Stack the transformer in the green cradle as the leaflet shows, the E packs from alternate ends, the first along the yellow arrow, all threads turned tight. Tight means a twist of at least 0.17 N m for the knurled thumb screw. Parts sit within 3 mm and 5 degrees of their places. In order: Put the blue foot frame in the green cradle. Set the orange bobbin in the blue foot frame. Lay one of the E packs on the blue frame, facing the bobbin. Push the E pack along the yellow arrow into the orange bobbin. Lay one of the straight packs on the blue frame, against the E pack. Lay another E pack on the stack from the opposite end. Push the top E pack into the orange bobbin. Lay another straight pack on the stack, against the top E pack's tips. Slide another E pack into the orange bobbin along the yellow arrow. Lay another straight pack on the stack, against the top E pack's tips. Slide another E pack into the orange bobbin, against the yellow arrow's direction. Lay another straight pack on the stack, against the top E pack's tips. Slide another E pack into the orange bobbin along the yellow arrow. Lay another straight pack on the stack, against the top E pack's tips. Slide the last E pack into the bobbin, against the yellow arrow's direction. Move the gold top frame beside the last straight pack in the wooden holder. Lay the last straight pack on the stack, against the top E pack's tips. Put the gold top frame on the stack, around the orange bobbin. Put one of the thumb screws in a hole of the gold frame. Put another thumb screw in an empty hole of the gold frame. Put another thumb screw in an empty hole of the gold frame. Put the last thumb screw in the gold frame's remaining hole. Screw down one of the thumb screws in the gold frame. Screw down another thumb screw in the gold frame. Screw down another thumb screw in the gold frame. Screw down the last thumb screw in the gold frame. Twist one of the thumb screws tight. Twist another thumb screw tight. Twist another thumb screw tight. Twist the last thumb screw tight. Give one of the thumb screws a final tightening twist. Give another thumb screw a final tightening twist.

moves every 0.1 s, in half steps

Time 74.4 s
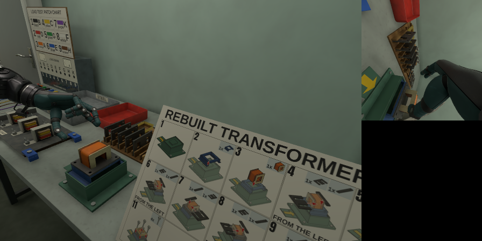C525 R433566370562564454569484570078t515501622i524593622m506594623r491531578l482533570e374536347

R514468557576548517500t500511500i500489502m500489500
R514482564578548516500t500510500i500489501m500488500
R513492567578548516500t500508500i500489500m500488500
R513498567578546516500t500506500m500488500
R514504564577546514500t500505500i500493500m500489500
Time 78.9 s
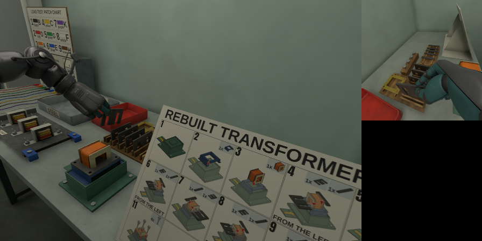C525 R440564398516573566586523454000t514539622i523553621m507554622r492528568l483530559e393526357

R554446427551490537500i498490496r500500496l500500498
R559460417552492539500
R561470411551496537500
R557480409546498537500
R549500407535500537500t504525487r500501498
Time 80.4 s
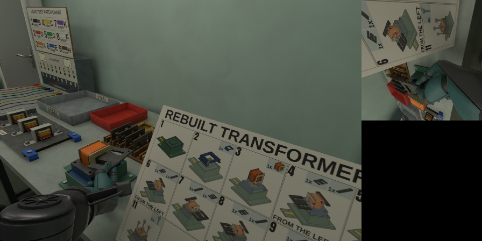C525 R464575334478488597517597516000t515539622i524554621m506554622r492529565l483531557e442548275

R493528488512494509500
R497512495505496504500
hold
R499500503
hold
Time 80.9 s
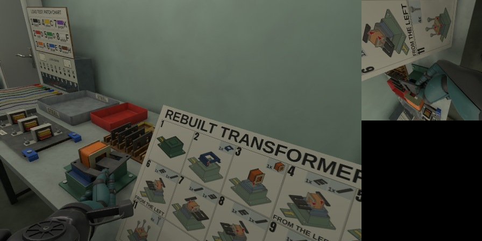C525 R463577333476484596513597520000t515539622i524554621m506554622r492529565l483531557e444554273

hold
hold
R500500504
hold
R499500503
hold
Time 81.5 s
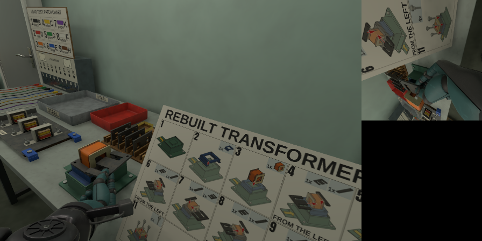C525 R463577333476484596513597519000t515539622i524554621m506554622r492529565l483531557e444554273

R499500503
hold
Rt503526487m499490495r500500498
R498502501499504503500
R498504501499508506500
R497506502497514507500
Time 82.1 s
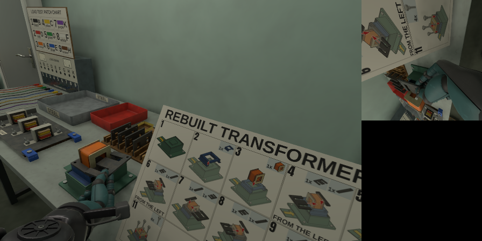C525 R463578333481484597512598518000t515539622i524554621m506554622r492529564l483531556e442554273

R495508503497516507500
R495508503499512506500
R497506502499506503500
hold
R499502503
hold
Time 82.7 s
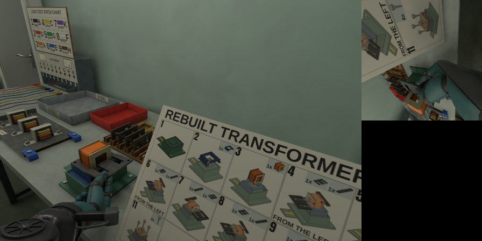C525 R462579334489485598510598516000t515539622i524554621m506554622r492529564l483531556e437554273

hold
R498500501501504502500
R497502502502506503500
R494502506502504503500
R491504508502502503500
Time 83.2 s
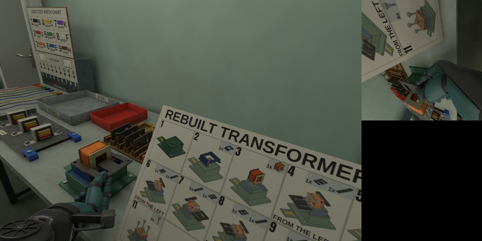C525 R461580334492484598509598516000t515539622i524554621m506554622r492529564l483531556e435555273

R489504509503500505500
R489504509504500507500
R487504510504500507500
R486504511503500505500
R489504509
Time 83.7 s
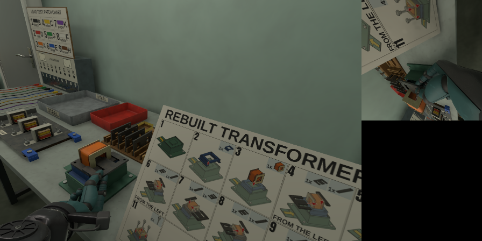C525 R458581336494481598503598519000t515539622i524554621m506554622r492529564l483531556e433557275

R493502507503498501500
R496500505
R499500503500500500500
hold
hold
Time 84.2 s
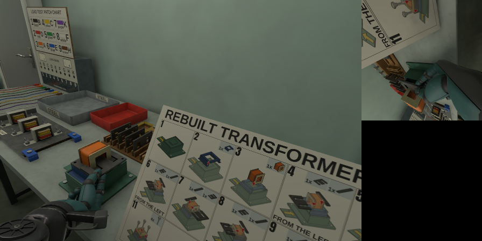C525 R457581337493480598503598520000t515539622i524554621m506554622r493529564l483531556e432558275

Rt501514494i499494498m499495498r500500499
Rt501500500i500501500m500499500r500500501
Rt500499500m500501500r499500500
Rr500500499
Rt500500499i500501500m500501499r500500499
Rt500499499m500501499
Rt500496499i500505501m500505499r500500501l500500501
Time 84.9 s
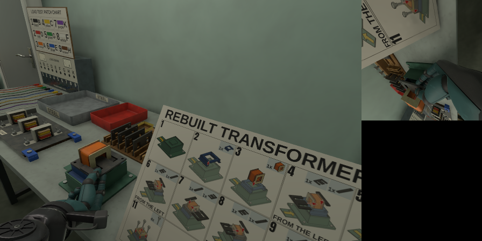C525 R457581337493480598503598520005t515537622i524557621m506556622r493529565l483530557e432558275

Rt500492500i500509502m500509500r499501505l500500506
Rt500490501i500511502m500511501r499501506l500499507
Rt500489501i500511501m500512501l500501509
Rt500489500i500511500m500512501r500500505l500501505
Rt500489500i500511500m500517501r500500505l500501504
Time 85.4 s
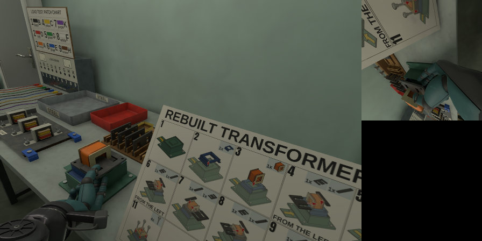C525 R457581337493480598503598520032t515523622i524572623m507567622r492530573l482531565e432558275

Rt500489500i500512500m499522501r500501504
Rt500489500i500511500m499527500l500501502
Rm499529500r499501502l500501502
Rm499531500r499501502l500501504
Rm499534500l500501502
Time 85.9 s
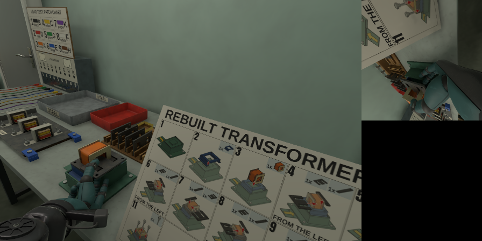C525 R457580337493479598503598521053t515510622i524585623m506572620r491531578l482532569e432557275

Rm499536500l500501502
Rm499539500l500501502
Rm499541499
Rm499544498l500500501
Rm499545498
R499512498m499546497
R502514492
R506514482496498498500
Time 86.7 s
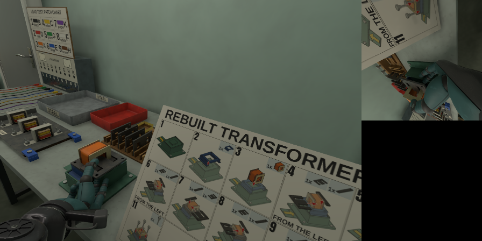C525 R457579336493478597503598522054t515510622i524585623m506575622r491531579l482532570e433557275

R512514469495498496500m500545496
R519508465490490483500
R516482483483476461500m500490502
R513468499476466442500m501480504
R510458513471456429500m501472504
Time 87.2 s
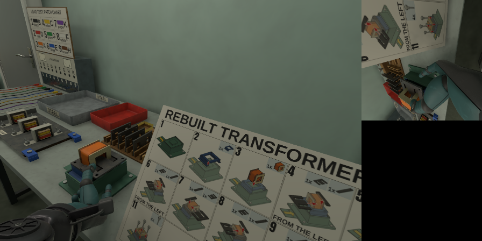C525 R460577331473495596527595513069t515510622i524585623m506603622r491531579l482532570e438550272

R508454521468450421500m500483501
R507454524469450418500m500490500
R506460529473446421500
R503468536480438425500
R505478542489430432500
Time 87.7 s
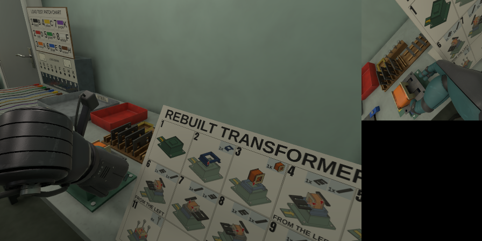C525 R461568337446551567580555522060t515510622i524585623m506586623r491531579l482532570e440529286

R504486549492424437500
R507500542490426438500
R512518528486434436500
R517534508485446437500
R520550495483458442500
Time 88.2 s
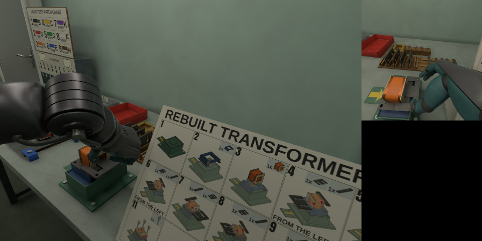C525 R464571344460588524570513570060t515510622i524585623m507586623r491531579l482532570e444526298

R517550490486472455500
R510536494490486473500
R505520497495494489500
hold
hold
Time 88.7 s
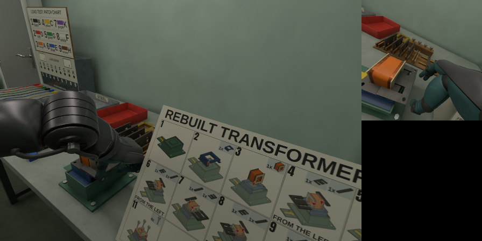C525 R467580341479597513561503579060t515510622i524585623m507586623r491531579l482532570e441531299

hold
R498500504
R493500507499502498500
R487500510
R485500509
R485498509
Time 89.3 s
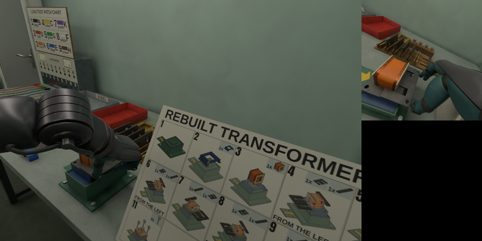C525 R465580343480597513562503578060t515510622i524585623m507586623r491531579l482532570e438531301

R484498512t501505500i499498500m500496499r500500498
R487498510t501514498i499493500m500491498r501499496l501499497
R491500508t502523496i499488500m499487498l502499496
Rt501516497i500491500m500492499r500499496
Rt500503500i500498500m500499500r500499496l502500496
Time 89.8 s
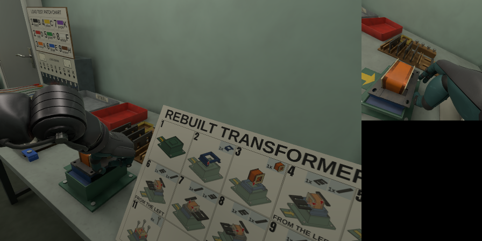C525 R462579345480597513562503578031t516529619i523575623m506575621r492531575l483531566e435531302

R500500500t499492502i500504500m500505501r500499496l501499496
Rt499484503i501507500m500508502r500501503l499501505
Rt499484502i501509500m500509501r500501503l499502507
Rt500488501l499502507
Rr500500502l500501502
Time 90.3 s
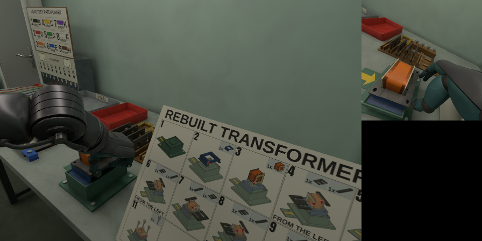C525 R461579345480597513562503578056t514513622i524584623m506584623r492531577l482532569e435531302

R502500499l500500501
hold
hold
hold
R499500503
hold
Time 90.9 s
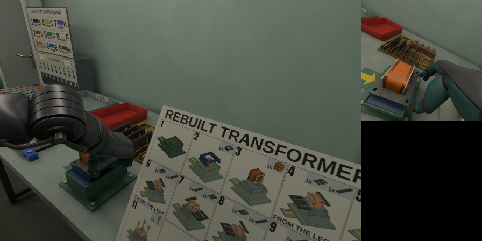C525 R461579345480597513562503578060t515510622i524585623m506585623r492531579l482532570e435531302

R498500504
R496502505
R496502505
hold
R498500501
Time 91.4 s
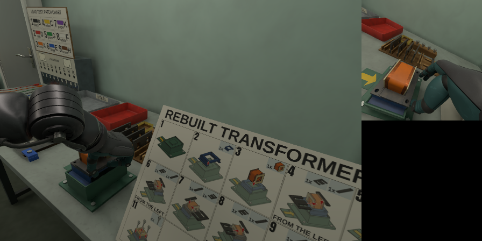C525 R461579345480597513562503578060t515510622i524585623m506585623r492531579l482532570e434531302

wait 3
R501500502
R500500504500498500500
hold
R499500503
hold
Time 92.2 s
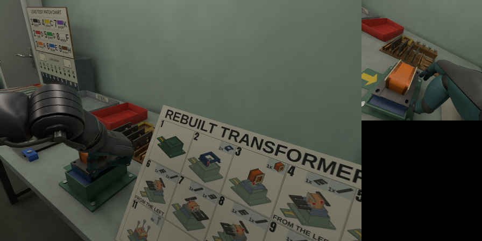C525 R460579346480597513561502579060t515510622i524585623m506585623r492531579l482532570e434531303

hold
hold
R504492500t500496500i500503500m500503500
R511480498499500498500t500493500i500507499m500507500
R530474503492498491500t500490500i500510498m500510500
R550474512484496482500t500489500i500510498m500511500
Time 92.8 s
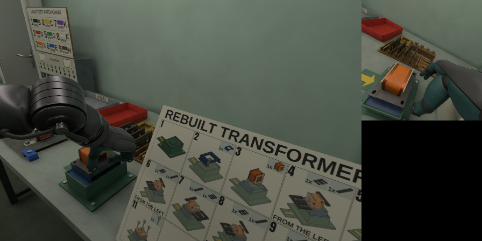C525 R463575346483598510561503579072t515504622i524591622m506591623r492531579l482532570e436527304

R572492526475494471500t500488500i500510497m500512500
R590512536466492460500t500489499i500509497m500510500
R600522537461492456500m500507500
R601526534462490453500t500497500
R603530531464490452500
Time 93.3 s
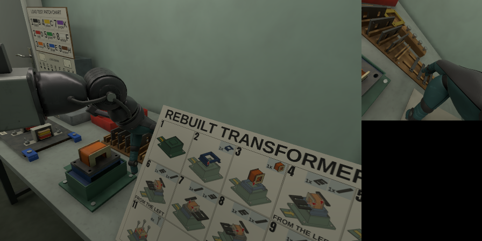C525 R489578353518596480556507582093t515490622i524603619m506605623r492531579l482532570e446528323

R604532528464490452500
R603534523466488453500
R602536517469488453500
R600540509472486454500
R591540503476486456500
